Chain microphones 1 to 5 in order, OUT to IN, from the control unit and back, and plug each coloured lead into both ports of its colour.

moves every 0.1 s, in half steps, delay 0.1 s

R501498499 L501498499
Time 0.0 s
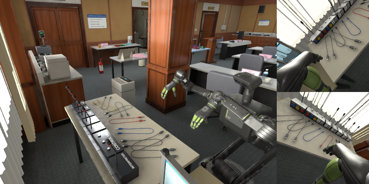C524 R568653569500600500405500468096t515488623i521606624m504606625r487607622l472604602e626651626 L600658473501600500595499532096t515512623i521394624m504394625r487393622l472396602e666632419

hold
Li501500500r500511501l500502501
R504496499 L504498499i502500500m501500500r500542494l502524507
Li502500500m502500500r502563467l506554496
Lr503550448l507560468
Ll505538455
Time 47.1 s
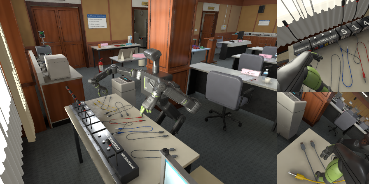C524 R399687653498600503582500557044t515517624i523576625m506576625r490540566l479539559e431622684 L514641492506587549577465553096t515512623i523394624m506394625r490460566l479461560e593633490

hold
R487512496
R472528494
R460540491499502501500
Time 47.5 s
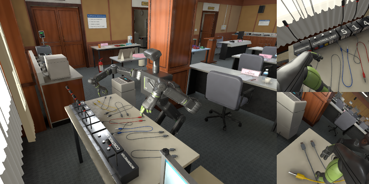C524 R397689652498600503582500557044t515517624i523576625m506576625r490540566l479539559e430623681 L514641492506587549577465553096t515512623i523394624m506394625r490460566l479461560e593633490

R458540488
R465532490
R477522494
R490510499
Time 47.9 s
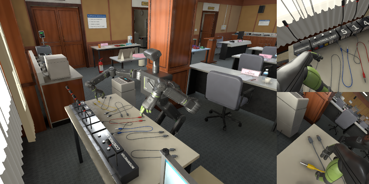C524 R389696650498600502583500556044t515517624i523576625m506576625r490540566l479539559e428627673 L513641492506587549577465553096t515512623i523394624m506394625r490460566l479461560e593633490

hold
R501498501
hold
R501502501499502501500t500505500i500496500m500495500
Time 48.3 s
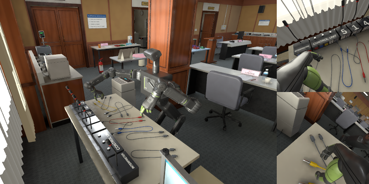C524 R388698650497600502583501556044t515517624i523576625m506576625r490540566l479539559e427628671 L514641492506587549577465553096t515512623i523394624m506394625r490460566l479461560e593633490

R500514506499504501500
R499528510500506500500i500496500m500495500
R500534508500506500500t500503500i500497500m500495500
R500534506t500503500i500497500m500495500
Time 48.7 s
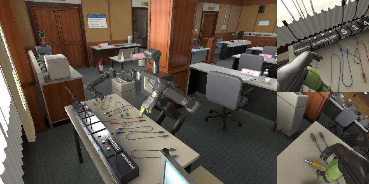C524 R387702651497600502585501553035t515521624i523572625m506571625r490540566l479539559e427630671 L514641492506587549577465553096t515512623i523394624m506394625r490460566l479461560e593633490

R500524503t500503500i500497500m500495500
R501512501t500503500i500497500m500495500
Rt499503500i500497500m500495500
Rt499504500i500497500m500496500
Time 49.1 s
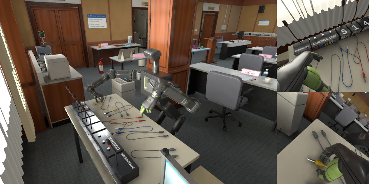C524 R387707651497600502585501553027t516524624i523568625m506564625r490540566l479539559e427632670 L514641492506587549577465553096t515512623i523394624m506394625r490460566l479461560e593633490

Ri500502500m500496500
R501502501500502500500t500504500m500496500
Rt500505500m500496500
Rm500496500
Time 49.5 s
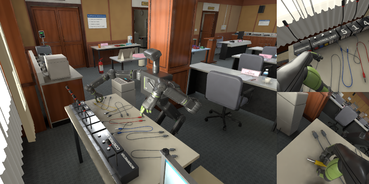C524 R387707651497600502585502552022t515527624i523569625m506559625r490540566l479539559e427632670 L514641492506587549577465553096t515512623i523394624m506394625r490460566l479461560e593633490

Rt500506500i500501501m500496501
Rm500496501
Rt500506500i500501500m500495500
Rt500504499i500498500m500499499
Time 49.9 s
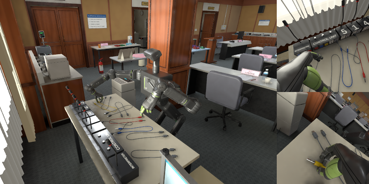C524 R387706651497600502585502552017t516531625i523571626m506555626r490540566l479539559e427632670 L514641492506587549577465553096t515512623i523394624m506394625r490460566l479461560e593633490

Rt500511496i500495498m500496497r500501498l500500499
Rt501517494i499492498m500493496r500500497l500500497
Ri499493498m499492496r500500497
Rm499491496r500500497l501500497
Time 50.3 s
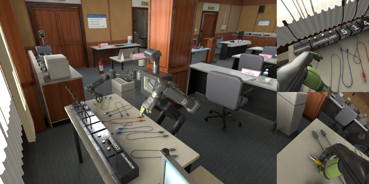C524 R387707651497600502585502552008t518536623i523563624m506555625r490540564l479539557e427632670 L514641492506587549577465553096t515512623i523394624m506394625r490460566l479461560e593633490

Rt497511496i500498500r500500497
Rt497511496i500498500r500500497l501501498
Rm500491496r500500497l500500498
hold
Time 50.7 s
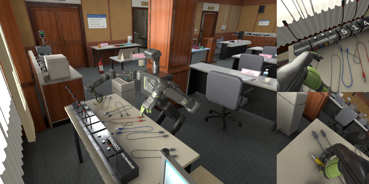C524 R387707651497600502585501552007t518536623i523562624m506555625r490540561l479540554e427632670 L514641492506587549577465553096t515512623i523394624m506394625r490460566l479461560e593633490

Rt496511496r500501497l500500498
hold
hold
Rt497508498m500495498
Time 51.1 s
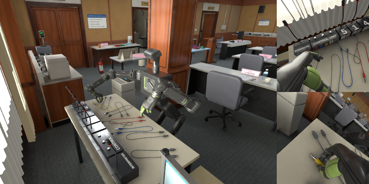C524 R387707651497600502585501552007t518536623i523562624m506555625r491541557l479540552e427633670 L514641492506587549577465553096t515512623i523394624m506394625r490460566l479461560e593633490

R500498503t499502500i500499500m500499500r500500501
R500496503t500499500i500502500m500502500l500500501
R501492501t500497499i500504500m500504499
R501472501t500494500i500508501m500509500r500500501
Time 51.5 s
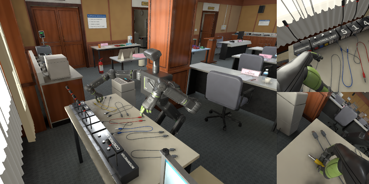C524 R387706651497600502585501552011t518534624i523563624m507557625r491541558l479540553e427632670 L514641492506587549577465553096t515512623i523394624m506394625r490460566l479461560e593633490

R501452501t498483500i501515501m500522499r500499503l500499503
R501446501t498486501i501511501m500517501r500498503l500499504
R501454501i501505500r500498503l500500502
R501474501t499497500r500500502l500500502
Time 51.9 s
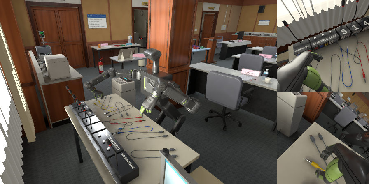C524 R387697651497600502585502552042t516520624i523576625m507576625r491539561l478539556e427629672 L514641492506587549577465553096t515512623i523394624m506394625r490460566l479461560e593633490

R501490501r500500502
Rt499499500i500500501l501499502
Rr499500502l500500502
R503500500l500500502
R503510494500498500500r500501501
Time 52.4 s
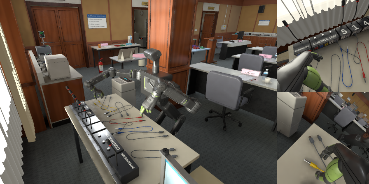C524 R387695651497600502585502552044t515517624i524576626m507577625r490539564l479539558e427627673 L514641492506587549577465553096t515512623i523394624m506394625r490460566l479461560e593633490

R503518492r500501501
R503514494r500501501
hold
hold
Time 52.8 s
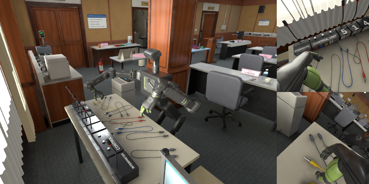C524 R388698650497600502585501553044t515517624i524576626m507577625r490540566l478539559e427629671 L514641492506587549577465553096t515512623i523394624m506394625r490460566l479461560e593633490

hold
hold
R500512506500516500500t500505500i500494500m500495500
R499528510500530500500
R499536510500526500500i500494500m500495500
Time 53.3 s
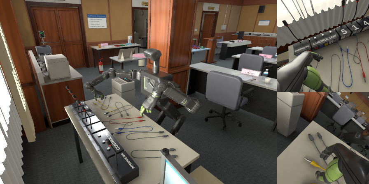C524 R387700651497600502589501546039t515520624i524573626m507574625r490540566l478539559e427629671 L514641492506587549577465553096t515512623i523394624m506394625r490460566l479461560e593633490

R500532508500516500500t500504500i500494500m500495500
R501522504t500504500i500494500m500495500
R501512501500502500500t500504500i500493500m500495500
Rt500504500i500493500m500495500
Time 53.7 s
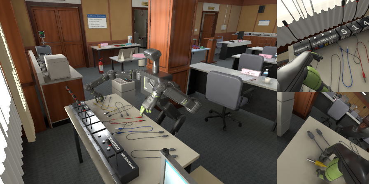C524 R387707652498600503593501536027t515524624i524565626m507568625r490540566l478539559e427634670 L514641492506587549577465553096t515512623i523394624m506394625r490460566l479461560e593633490

Rt500504500i500493500m500495500
Rt499505500i500493500m500495500
Rt499505500i500493499m500495500
Rt499505500i500493499m500495500
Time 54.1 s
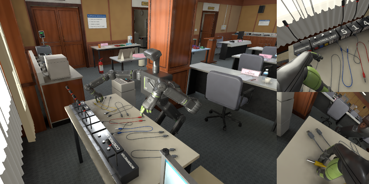C524 R387706652498600503593501536015t515529625i524556626m507561625r490540566l478539559e427634669 L514641492506587549577465553096t515512623i523394624m506394625r490460566l479461560e593633490

Rt500506500m500495500
Rt500501500i499499500m500495500
Rm500495500
Rm500494500
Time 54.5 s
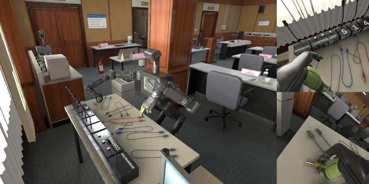C524 R387706652498600502593501536010t515530625i524554626m507556626r490540566l478539559e427634670 L514641492506587549577465553096t515512623i523394624m506394625r490460566l479461560e593633490

Rt500510498i499495499m499498499
Rt501517495i499492497m499497497r500500497l501501498
Rt502523493i498490496m499495496
R501498501r500500497l501501497
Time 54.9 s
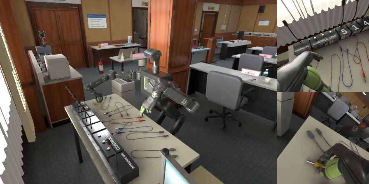C524 R387706652498600502593501536008t515531625i524553626m506554625r490540564l479539558e427634669 L514641492506587549577465553096t515512623i523394624m506394625r490460566l479461560e593634490

R504476501m500493497r500500497
R507448496500496500500r500500497l500500498
R514426486500474500500i497489496r500500497l500500498e506452517
R523418478500450500500e504446516
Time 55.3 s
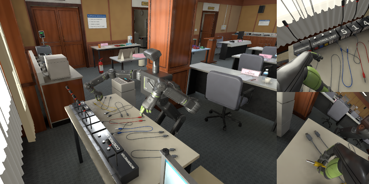C524 R388697650498600502590501544007t515532625i524554626m507555625r490540560l479540555e427628672 L514641492506587549577465553096t515512623i523394624m506394625r490460566l479461560e593633490

R527420470500436500500m499492496r500501497l500501498e507446513
R531426466501430501500
R534428463501428501500
R534432463503430503500r500501498l500501498e510446501
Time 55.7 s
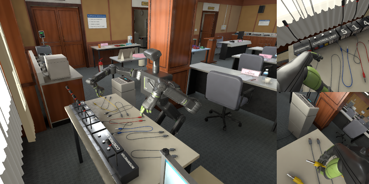C524 R394683644495600502562502578007t515532625i524554626m507555625r490541558l478541553e429620675 L514641492506587549577465553096t515512623i523394624m506394625r490460566l479461560e593634490

R537434461504428504500e511444497
R537434458503428506500e514450503
R538434459501428510500r499502499e518446504
R538434462500430511500e521446510
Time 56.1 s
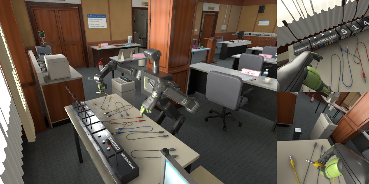C524 R402669635490600500512501599007t515532625i524554626m506555625r490542556l478542551e431609676 L514641492506587549577465553096t515512623i523394624m506394625r490460566l479461560e593634490

R537438463499432513500e521460516
R537438463496430516500e522470526
R536438465491430517500e524478536
R534436466489432517500
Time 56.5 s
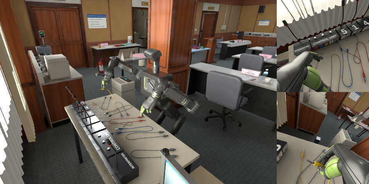C524 R410653625479597488454501589007t515532625i524554626m506555625r490543556l478542551e437598682 L514641492506587549577465553096t515512623i523394624m506394625r490460566l479461560e593634490

R531436472484432518500
R527434476481432518500
R523434480477436517500
R520432483473436515500
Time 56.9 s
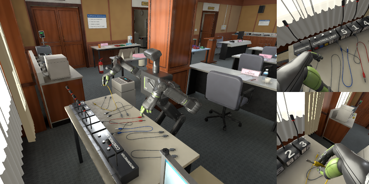C524 R416639618478591464417501555007t515532625i524554626m506555625r490543556l478542551e443601696 L514641492506587549577465553096t515512623i523394624m506394625r490460566l479461560e593633490

R514432486469434514500
R510434490466436511500
R506434494463438505500
R501434496459438501500
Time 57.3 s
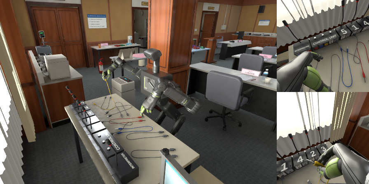C524 R420625615491579439401501515007t515532625i524554626m506555625r490543556l478542551e449613710 L514641492506587549577465553096t515512623i523394624m506394625r490460566l479461560e593633490

R497436497458440497500
R494436500456440493500
R494438500456442487500
R492436500455444483500
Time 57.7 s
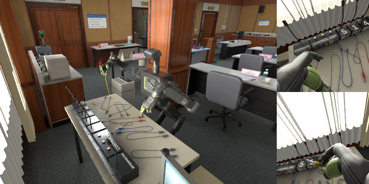C524 R420610614525557421404501470007t515532625i524554626m506555625r490543556l478542551e456626718 L514641492506587549577465553096t515512623i523394624m506394625r490460566l479461560e593633490

R490432499456446479500
R492426497462452479500
R497414497476470487500
R501404499e480454474
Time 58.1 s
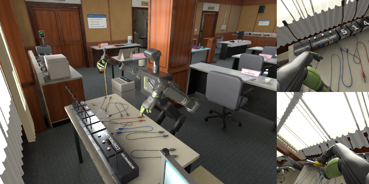C524 R419594614560528425422501438007t515532625i524554626m506555625r490543556l478542551e453623715 L514641492506587549577465553096t515512623i523394624m506394625r490460566l479461560e593633490

R506410500e489450477
R506424500
R503440500
R500448500
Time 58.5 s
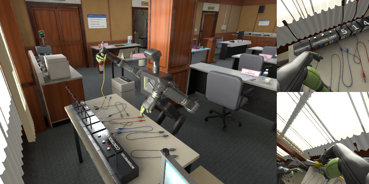C524 R420575614562526426423500436007t515532625i524554626m506555625r490543556l478542551e449611708 L514641492506587549577465553096t515512623i523394624m506394625r490460566l479461560e592634490

R500452500
R501454501
R501452501
R503452500
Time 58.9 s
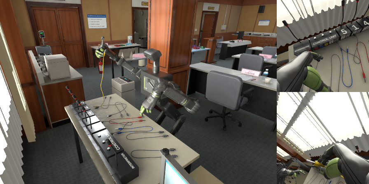C524 R420566614562526426423500436007t515532625i524554626m506555625r490543556l478542551e448607706 L514641492506587549577465553096t515512623i523394624m506394625r490460566l479461560e592634490

R503452500
R501448501
R500438500e502454473
R501432499
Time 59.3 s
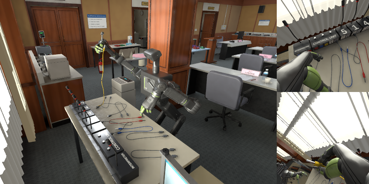C524 R420555614562526426423500436007t515532625i524554626m506555625r490543556l478542551e447601701 L514641492506587549577465553096t515512623i523394624m506394625r490460566l479461560e592634490

R503438500
R501450501
R501470501
hold
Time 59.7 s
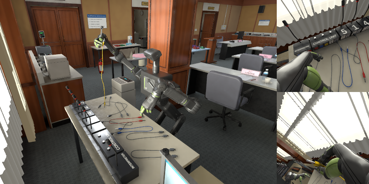C524 R420544614562526426423500436007t515532625i524554626m506555625r490543556l478542551e448591694 L514641492506587549577465553096t515512623i523394624m506394625r490460566l479461560e593634490

R503498503
hold
hold
hold
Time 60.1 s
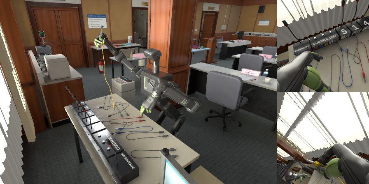C524 R420543614562526426423500436007t515532625i524554626m506555625r490543556l478542551e448590694 L514641492506587549577465553096t515512623i523394624m506394625r490460566l479461560e593634490

hold
hold
hold
hold
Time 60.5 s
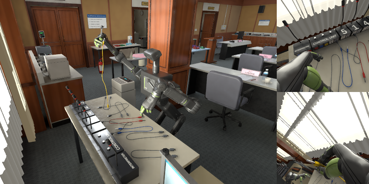C524 R420543614562526426423500436007t515532625i524554626m506555625r490543556l478542551e448591694 L514641492506587549577465553096t515512623i523394624m506394625r490460566l479461560e593634490

hold
hold
hold
hold
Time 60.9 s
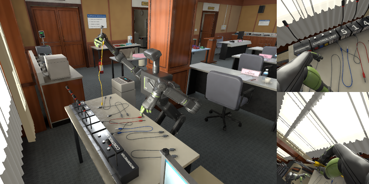C524 R420543614562526426423500436007t515532625i524554626m506555625r490543556l478542551e448591694 L514641492506587549577465553096t515512623i523394624m506394625r490460566l479461560e593634490

hold
hold
hold
hold
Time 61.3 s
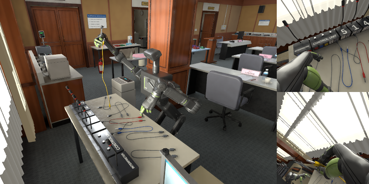C524 R420543614562526426423500436007t515532625i524554626m506555625r490543556l478542551e448591694 L514641492506587549577465553096t515512623i523394624m506394625r490460566l479461560e593634490

hold
hold
hold
hold
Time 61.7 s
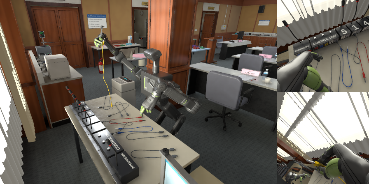C524 R420543614562526426423500436007t515532625i524554626m506555625r490543556l478542551e448591694 L514641492506587549577465553096t515512623i523394624m506394625r490460566l479461560e593634490

hold
hold
hold
hold
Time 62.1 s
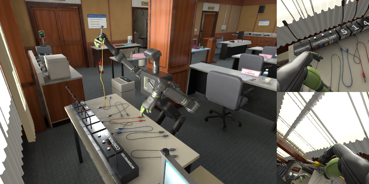C524 R420543614562526426423500436007t515532625i524554626m506555625r490543556l478542551e448591694 L514641492506587549577465553096t515512623i523394624m506394625r490460566l479461560e593634490

hold
hold
hold
hold
